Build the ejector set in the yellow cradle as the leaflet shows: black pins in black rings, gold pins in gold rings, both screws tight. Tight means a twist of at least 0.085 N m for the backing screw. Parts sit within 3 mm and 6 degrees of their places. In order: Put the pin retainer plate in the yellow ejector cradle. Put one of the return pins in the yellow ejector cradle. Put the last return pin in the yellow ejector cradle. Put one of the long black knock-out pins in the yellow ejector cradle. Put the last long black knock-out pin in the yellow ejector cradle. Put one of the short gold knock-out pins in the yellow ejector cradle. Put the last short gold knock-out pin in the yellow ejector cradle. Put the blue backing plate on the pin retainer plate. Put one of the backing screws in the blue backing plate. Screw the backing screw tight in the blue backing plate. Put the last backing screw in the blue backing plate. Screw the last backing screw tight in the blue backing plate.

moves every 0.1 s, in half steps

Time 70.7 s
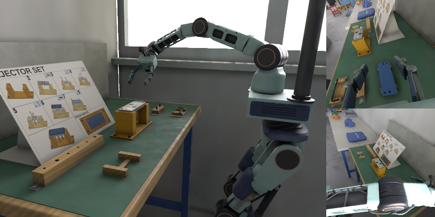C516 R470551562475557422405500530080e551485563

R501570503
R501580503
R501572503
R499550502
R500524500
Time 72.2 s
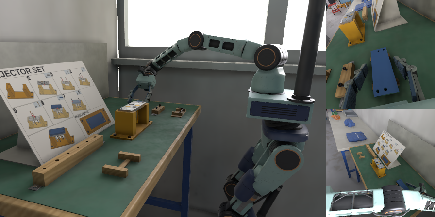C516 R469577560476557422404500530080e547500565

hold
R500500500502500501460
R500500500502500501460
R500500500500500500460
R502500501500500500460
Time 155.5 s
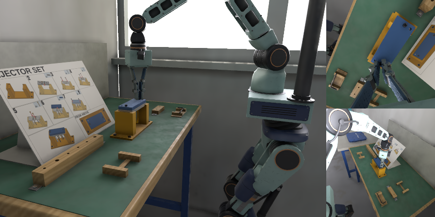C516 R478554495501600501409501459008e556446496

R502500501502570501500
R502498501500570500500
R500500500500478500500
hold
hold
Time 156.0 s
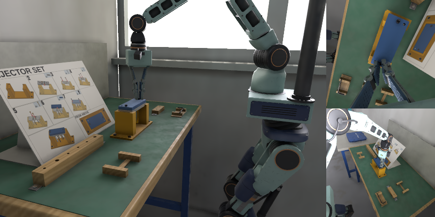C516 R478554495500600501405501469008e556446495

hold
hold
R500500500500532500500
R500500500500562500500
R500500500500572500500
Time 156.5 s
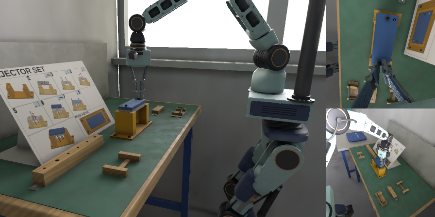C516 R478554495501600501400501497009e556446493

R500500500500568500500
R500502500500544500500
R500502500502516501500
hold
hold
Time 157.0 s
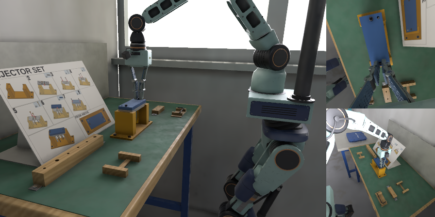C516 R478554495501600501403500524008e556446491

R499502502500520500500
R499500502499542502500
R500500500499552502500
R500500500500552500500
R500500500500552500500
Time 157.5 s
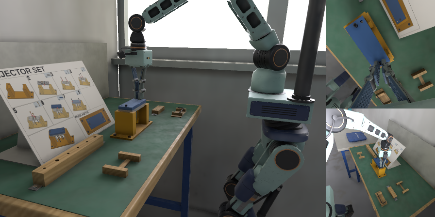C516 R478554495501600501417500556008e556447488

R500502500502550501500
R500502500502532501500
R499502502500512500500
hold
hold
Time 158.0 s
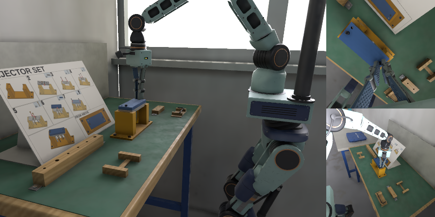C516 R478554495501600501433500574008e556447486

R498502499500500500522
hold
hold
R500500500
hold
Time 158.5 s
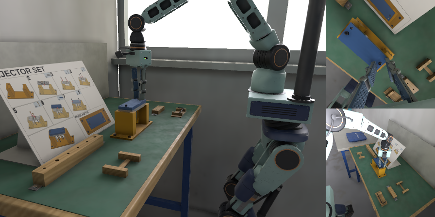C516 R478554495501600501433500574029e556447486

hold
R501488498500500500530
R501464498
R510436501
R528418504
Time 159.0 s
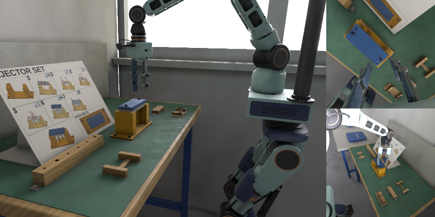C516 R480544495501600501433500574060e559445487

R547416504
R562422505
R564438503
R554454504
R533474503501500498500
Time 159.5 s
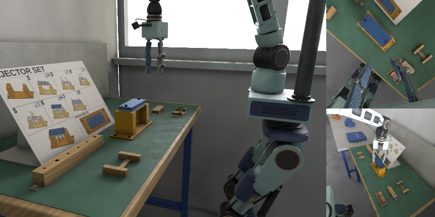C516 R494528496500600501433500574060e577433491

R512490502
hold
hold
hold
hold
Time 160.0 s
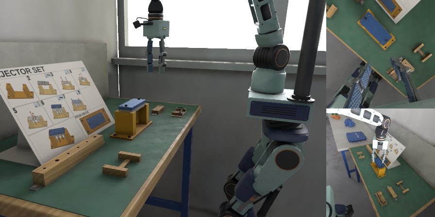C516 R495527497501600501433500574060e578432492

hold
hold
hold
hold
hold
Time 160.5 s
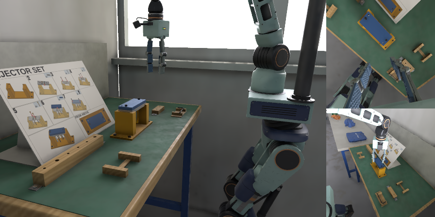C516 R495527497501600501433500574060e578432492

done
